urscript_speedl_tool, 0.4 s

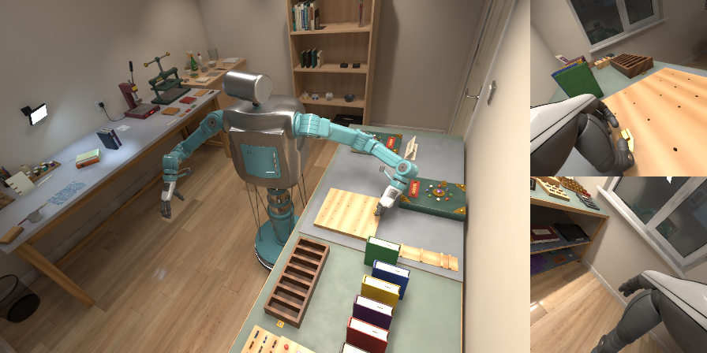R -577 886 921, 0 100 0, -37 0 -93, 96, tips 15 -12 123, 21 106 124, 4 106 125. L 352 970 840, -31 94 14, 48 3 88, 13, tips 17 -27 106, 17 -67 107, 6 -43 74. Base. Camera 1014, -10 63 77, 99 15 0

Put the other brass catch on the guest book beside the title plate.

speedl(in_tool([0.000, 0.000, 0.000, 0.00, 0.00, 0.00]), a=5) # right
rq_move(0) # right
set_thumb([0.000, 0.000, 0.000]) # right
set_index([0.000, 0.000, 0.000]) # right
set_middle([0.000, 0.000, 0.000]) # right
speedl(in_tool([0.000, -0.001, 0.033, 0.00, 0.00, 0.00]), a=5) # left
rq_move(239) # left
set_thumb([0.000, -0.008, 0.000]) # left
set_index([0.001, 0.018, 0.001]) # left
set_middle([0.000, 0.000, 0.000]) # left
set_base([0.000, 0.000, 0.000])
